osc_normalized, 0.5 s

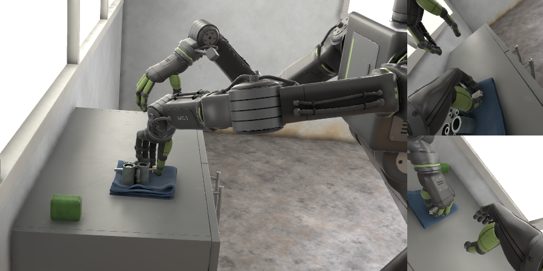R 522 -249 152, 6 -2 -100, 93 37 5, 62, tips 15 8 124, 21 85 125, 4 85 125, -13 86 121, -27 88 110. L 513 -124 36, 2 -10 -99, -18 98 -10, 14, tips 15 -31 125, 21 -59 126, 4 -60 125, -12 -53 121, -28 -55 109. Camera 525 1118 594, -9 -93 -35, -99 6 9

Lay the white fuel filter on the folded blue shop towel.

[0.000, 0.000, 0.000, 0.000, 0.000, 0.000, -0.30, 0.000, 0.000, 0.000, 0.000, 0.000, 0.000, 0.000, 0.000, 0.000, 0.000, 0.000, 0.000, 0.000, 0.000, 0.000, 0.001, 0.003, 0.069, 0.000, 0.000, 0.000, 0.28, -0.006, 0.103, 0.013, 0.002, -0.103, 0.006, 0.000, -0.070, 0.003, -0.003, -0.108, 0.003, 0.005, -0.095, -0.001]
